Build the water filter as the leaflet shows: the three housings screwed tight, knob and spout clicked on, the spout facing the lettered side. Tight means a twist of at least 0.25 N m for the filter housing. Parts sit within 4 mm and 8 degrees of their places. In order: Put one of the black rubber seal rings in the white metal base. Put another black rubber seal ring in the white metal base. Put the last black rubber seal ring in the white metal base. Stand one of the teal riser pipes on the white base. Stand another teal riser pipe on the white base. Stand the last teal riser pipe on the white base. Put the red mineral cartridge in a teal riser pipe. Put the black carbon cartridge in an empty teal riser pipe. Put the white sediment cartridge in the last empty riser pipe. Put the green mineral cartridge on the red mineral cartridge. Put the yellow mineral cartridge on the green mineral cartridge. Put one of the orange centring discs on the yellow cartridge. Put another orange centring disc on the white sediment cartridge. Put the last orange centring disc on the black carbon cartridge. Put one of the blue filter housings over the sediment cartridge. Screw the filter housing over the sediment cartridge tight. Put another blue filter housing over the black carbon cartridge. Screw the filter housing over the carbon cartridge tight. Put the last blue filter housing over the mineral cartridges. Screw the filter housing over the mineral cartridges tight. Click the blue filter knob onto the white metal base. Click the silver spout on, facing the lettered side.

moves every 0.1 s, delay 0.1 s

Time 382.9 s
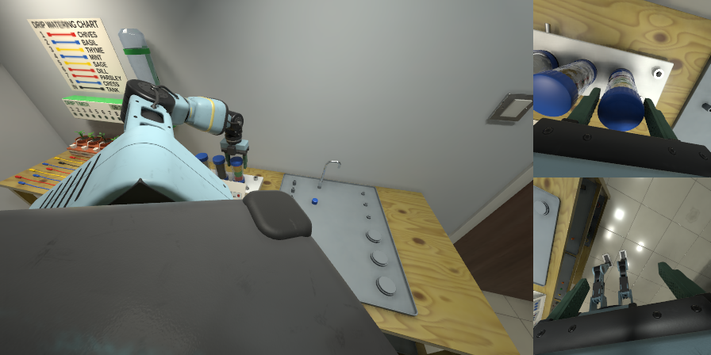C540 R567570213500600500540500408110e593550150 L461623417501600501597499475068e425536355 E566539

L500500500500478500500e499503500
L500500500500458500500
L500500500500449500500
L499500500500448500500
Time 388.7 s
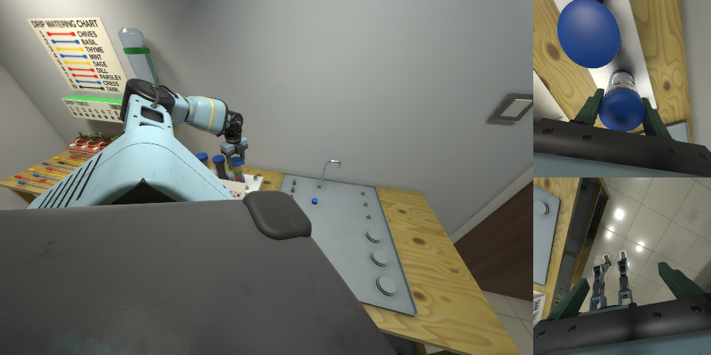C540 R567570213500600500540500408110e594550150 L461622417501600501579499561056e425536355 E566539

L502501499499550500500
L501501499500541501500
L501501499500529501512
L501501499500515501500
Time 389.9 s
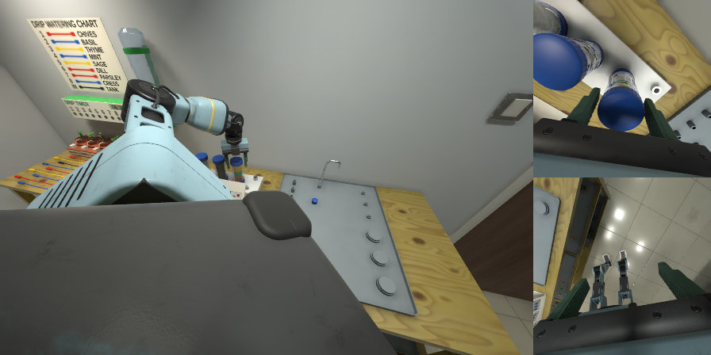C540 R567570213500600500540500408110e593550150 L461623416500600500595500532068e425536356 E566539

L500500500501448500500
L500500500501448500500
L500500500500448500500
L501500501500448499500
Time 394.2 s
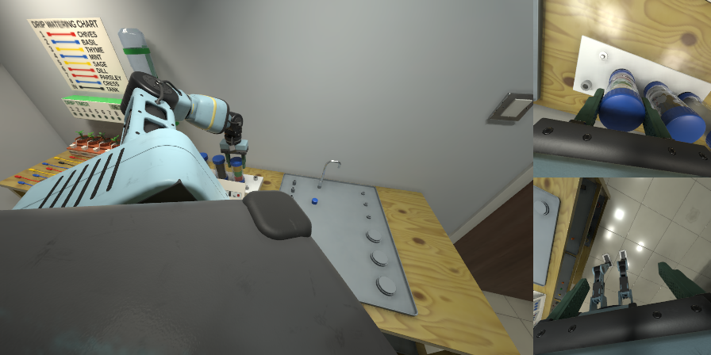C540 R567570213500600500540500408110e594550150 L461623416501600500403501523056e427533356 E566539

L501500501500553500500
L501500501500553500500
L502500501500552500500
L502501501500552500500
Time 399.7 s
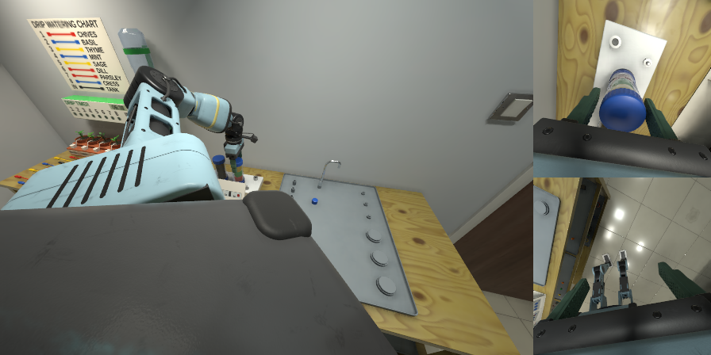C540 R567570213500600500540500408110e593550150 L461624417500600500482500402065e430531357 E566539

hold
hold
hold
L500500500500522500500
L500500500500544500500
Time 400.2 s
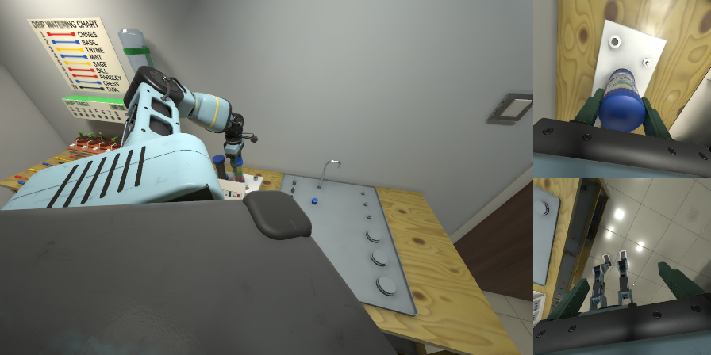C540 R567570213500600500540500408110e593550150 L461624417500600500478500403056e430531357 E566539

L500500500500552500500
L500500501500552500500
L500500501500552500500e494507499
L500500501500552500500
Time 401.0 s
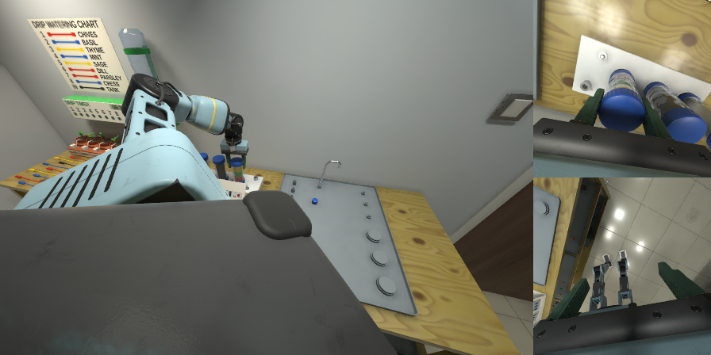C540 R567570213500600500540500408110e594550150 L461624416501600500402501522056e427534356 E566539

L501501501500552500500
L501501501500552500500
L502501501500552500500
L502501501500552500500
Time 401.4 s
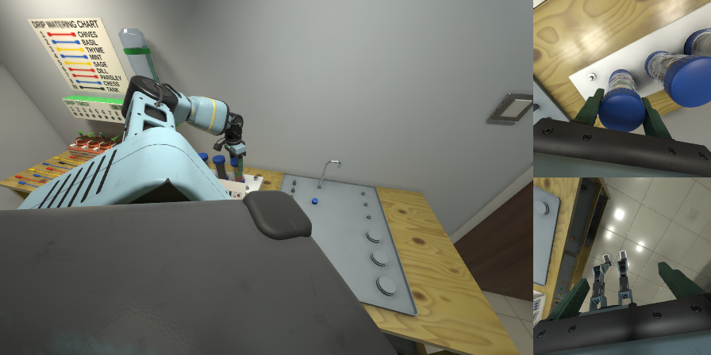C540 R567570213500600500540500408110e594550150 L461624417501600500448500585056e426535356 E566539

L502501501500552500500
L502501500500552500500
L502501500500552500500
L502501500500552500500
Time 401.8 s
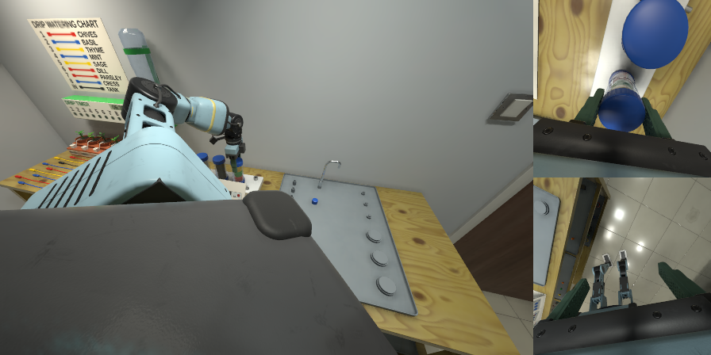C540 R567570213500600500540500408110e594550150 L461624417501600501523499597056e426536356 E566539

L502501500500553500500
L502501499500551500500
L502501499500542500500e497506500
L502501499500533501500
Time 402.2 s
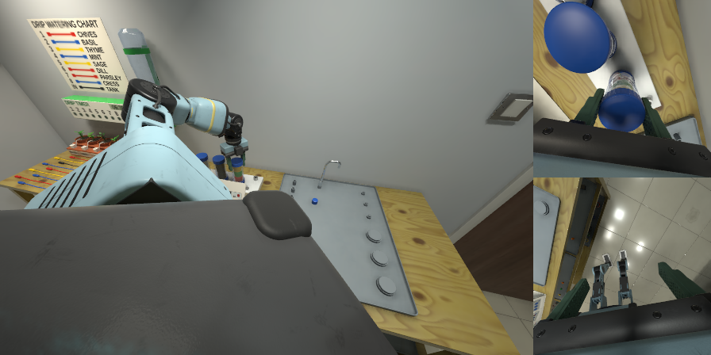C540 R567570213500600500540500408110e594550150 L461624417501600501584499554056e425536356 E566539

L502501499500527501500
L501501500499524500500
L501501500499521500500
L501501500500518500500
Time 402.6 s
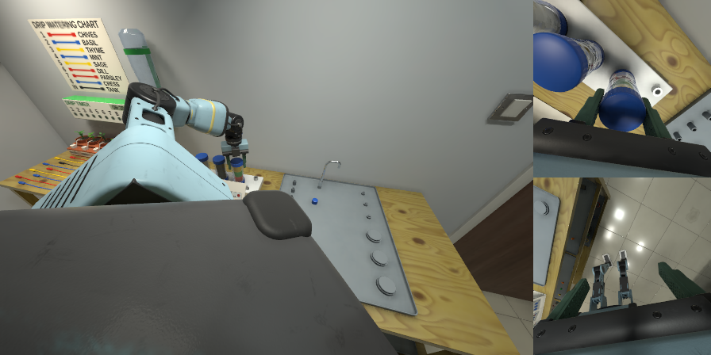C540 R567570213500600500540500408110e594550150 L461624417500600500598500520057e425538356 E566539

L501500500500511500500
hold
hold
L501500500500502500511
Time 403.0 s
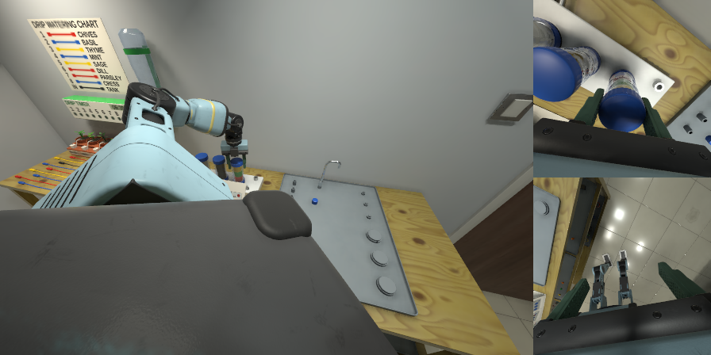C540 R567570213500600500540500408110e594550150 L461624417501600501600499508057e425538356 E566539

hold
hold
hold
hold
hold
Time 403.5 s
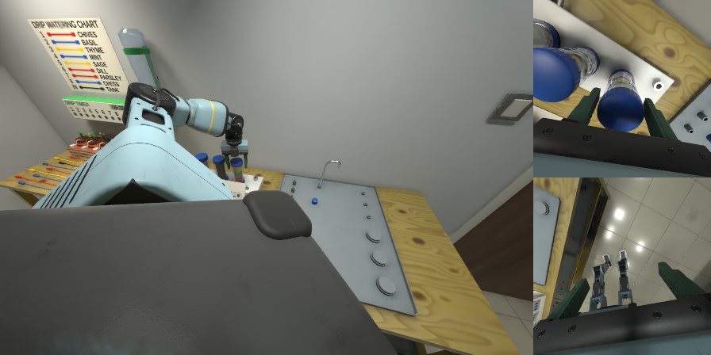C540 R567570213500600500540500408110e594550150 L461624417501600501600499507068e425538356 E566539

L500486500
L500471500
L500457499500499500500
L502451499500497500476
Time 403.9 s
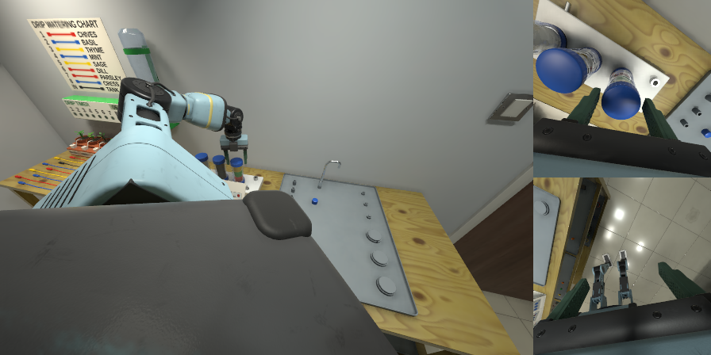C540 R567570213500600500540500408110e594550150 L461616417501600501600499507068e424535355 E566539

L510453497502490501500
L521461494503484501500
L532471491504482501500
L540480488504482501500
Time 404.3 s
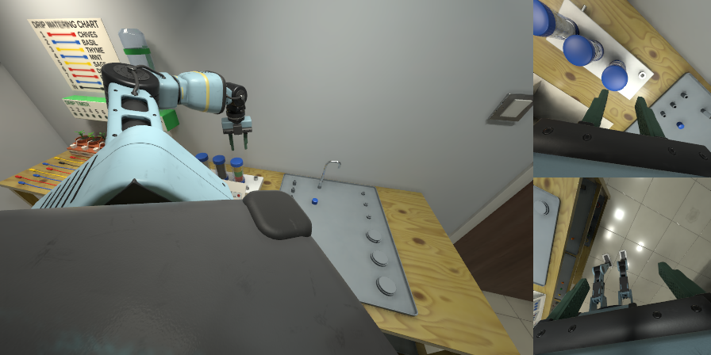C540 R567570213500600500540500408110e594550150 L468597415499600504597500524044e422528352 E566539

L545489486504482502500
L546494486504482502500
L542498488504483502500e518536515
L537500489503485501500e520558516
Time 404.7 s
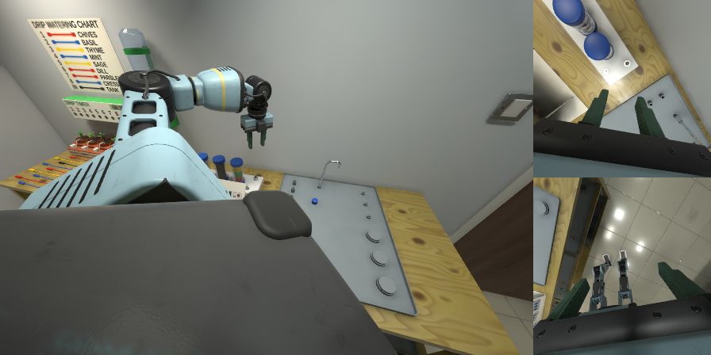C540 R567570213500600500540500408110e593550150 L487592409494599509587500549044e427531356 E566539

L535502489503485501500e529572514
L537502489503484502500e542567510
L540502488503484502500e549547507
L542504486503484503500e546522505
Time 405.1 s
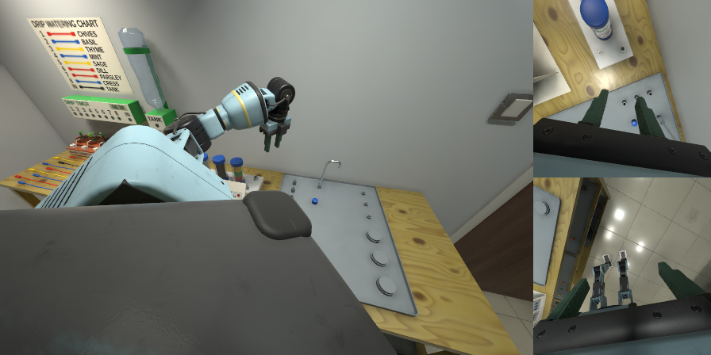C540 R567570213500600500540500408110e594550150 L502592403490599511573500568044e441558361 E566539

L542504486503484503500e541501505
L542504486503483503500e540492504
L543508485502483503500e542493502
L544511485502482504500e545495498
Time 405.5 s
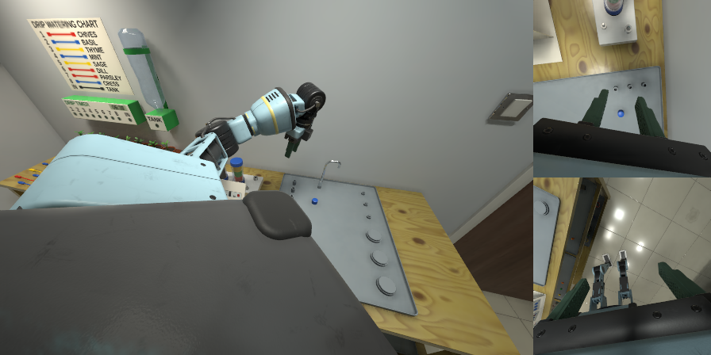C540 R567570213500600500540500408110e594550150 L521594397482598511553500585044e459562363 E566539

L543513485503481504500e547497495
L541518485502482504500e545497492
L539525485501482504500e544497489
L533531488501482503500e540497488
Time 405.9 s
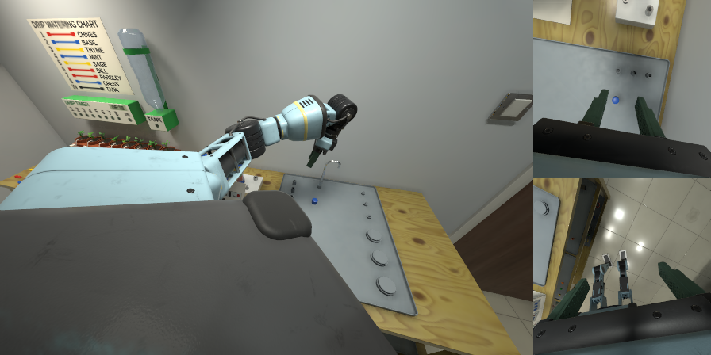C540 R567570213500600500540500408110e593550150 L539602390472596507528501596044e480560361 E566539

L525537491502482503500e535503487
L515545494501486503500
L507551497500492502500
L501551499500496500500
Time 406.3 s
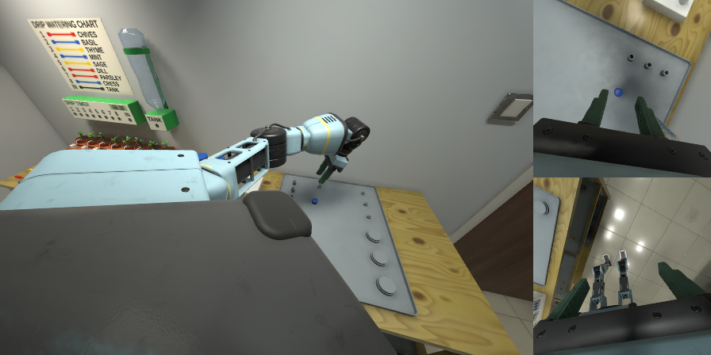C540 R567570213500600500540500408110e593550150 L549619387466594501504501600044e496562355 E566539

L499547500
L500538501
L501528500
L500516500
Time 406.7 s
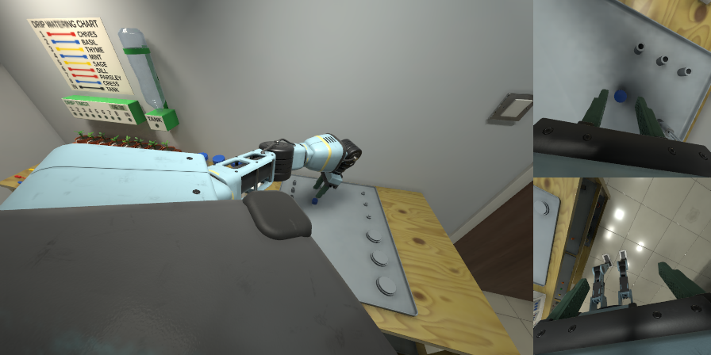C540 R567570213500600500540500408110e594550150 L549638387466594500502501600044e500571351 E566539

L500507500
hold
hold
L500512500
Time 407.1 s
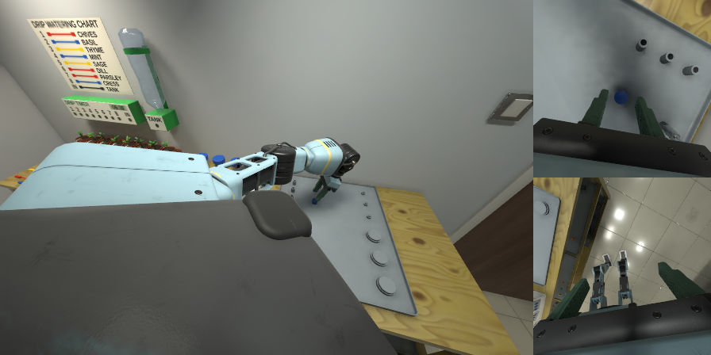C540 R567570213500600500540500408110e594550150 L549641387467594500502501600044e501572350 E566539

L500523501
L500524501
L501517501
L500510500
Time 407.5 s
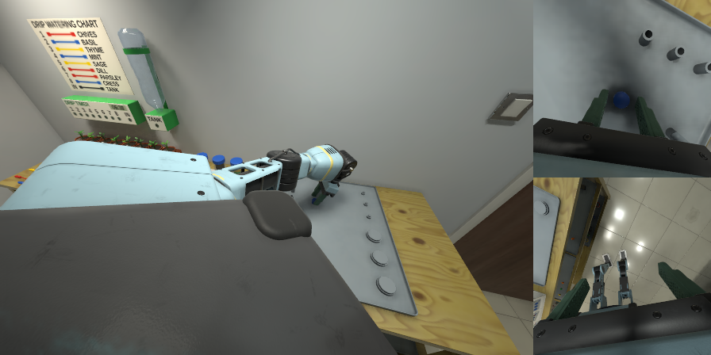C540 R567570213500600500540500408110e593550150 L548650387466594500502501600044e505575346 E566539

hold
hold
L500500500500501500472
hold
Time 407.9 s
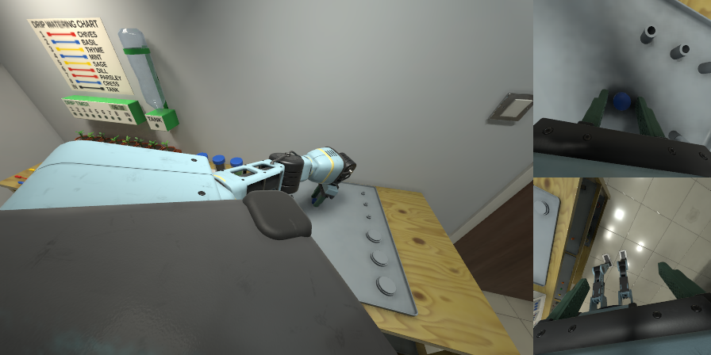C540 R567570213500600500540500408110e594550150 L549651387467594500502501600044e506576345 E566539

hold
hold
hold
hold
L500487500
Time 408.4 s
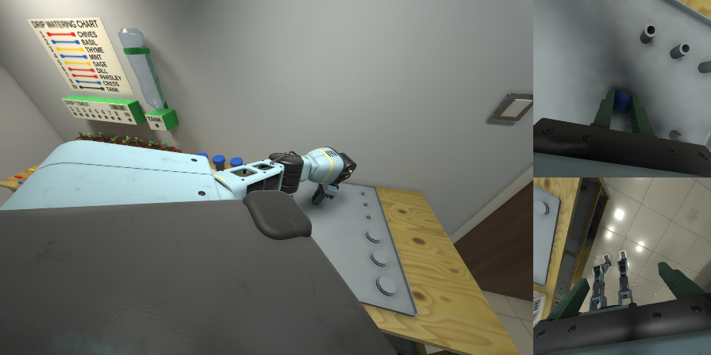C540 R567570213500600500540500408110e593550150 L549651387466594500503501600025e506576345 E566539

L500473500
L500460500
L498454500
L493452502500501500500
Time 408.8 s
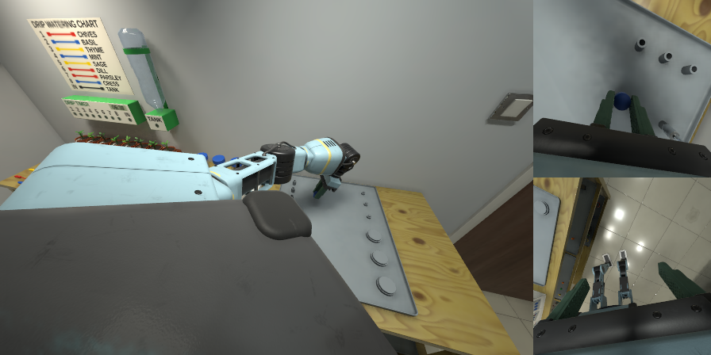C540 R567570213500600500540500408110e594550150 L549638387467594501503500600025e501572350 E566539

L484457503500503501500
L471466506500504501500
L461476508500504500500
L453487510499504500500
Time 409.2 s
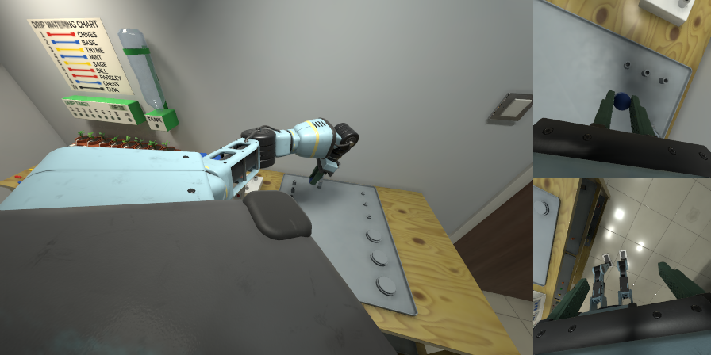C540 R567570213500600500540500408110e593550150 L539621389467594503508499600025e489564358 E566539

L450495510499504500500
L449501511499504500500
L449505511499504501500
L449507511500504501500
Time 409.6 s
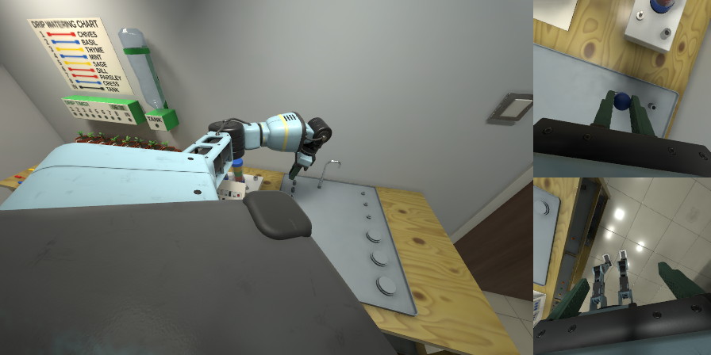C540 R567570213500600500540500408110e593550150 L518619394467594505514500599025e466561363 E566539

L450509510500504500500
L450510510500504500500
L450510511500504500500
L450511511500504500500
